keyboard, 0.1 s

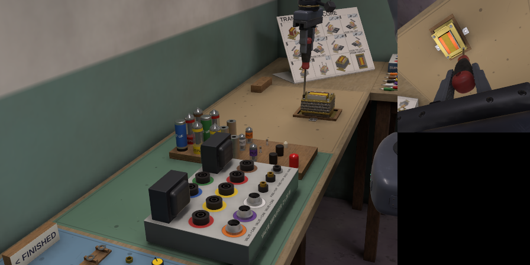R 328 296 1422, -3 100 2, -64 0 -77, 33. Base. Camera 1329, -2 37 93, 100 7 0

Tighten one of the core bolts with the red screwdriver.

> x9
